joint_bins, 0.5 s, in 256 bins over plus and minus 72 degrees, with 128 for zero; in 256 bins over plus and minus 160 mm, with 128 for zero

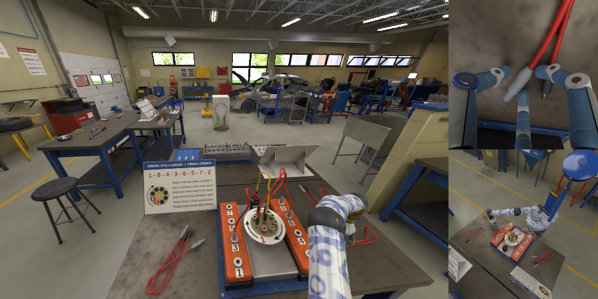R joints 2 69 -50 61 49 72 128, 606 -244 18, -3 2 -100, -100 -8 2, 38, tips 0 -27 147, 23 14 147, -24 14 147. Torso joints 558. Base. Camera 29 174 752, 86 22 -46, 25 -97 0

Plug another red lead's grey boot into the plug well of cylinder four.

132 129 130 126 130 132 130 69 128 128 128 128 128 128 128 128 128 128 128 128 128
